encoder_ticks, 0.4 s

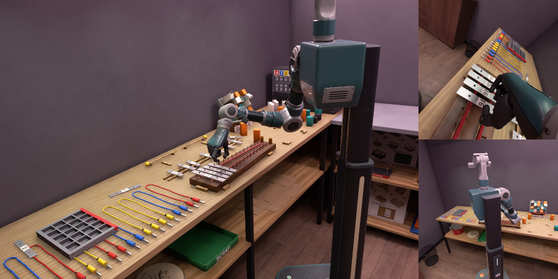R joints 0 27 -6 113 50 -78 -32, 428 -147 80, -5 3 -100, 64 77 -1, 18, tips 16 24 107, 17 70 108, 7 43 74, -10 40 65, -21 39 59. Torso joints 800. Base. Camera 478 1205 670, 0 -94 -34, -100 3 -6
2046,2356,1977,3332,2622,1162,1686,18,16,24,107,17,70,108,7,43,74,-10,40,65,-21,39,59,800,0,0,2048

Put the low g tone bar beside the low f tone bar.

2050,2353,1972,3332,2616,1160,1690,18,16,24,107,17,70,108,7,43,74,-10,40,66,-21,39,59,800,34,35,2085
